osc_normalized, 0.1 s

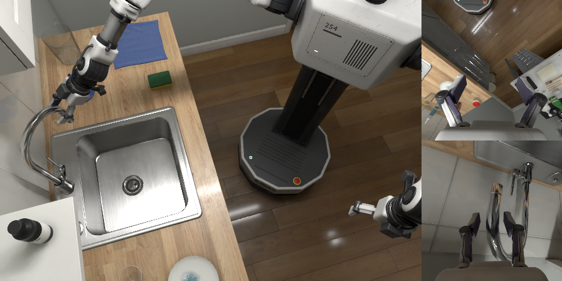R 693 -696 270, 61 -46 -65, 47 87 -17, 50. L 564 247 342, 0 0 -100, 0 100 0, 96. Camera 865 -50 1136, -34 -19 -92, -49 87 0

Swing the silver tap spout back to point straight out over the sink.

[-0.002, 0.018, -0.001, 0.000, 0.001, -0.008, 0.63, 0.000, 0.000, 0.000, 0.000, 0.000, 0.000, -1.00]
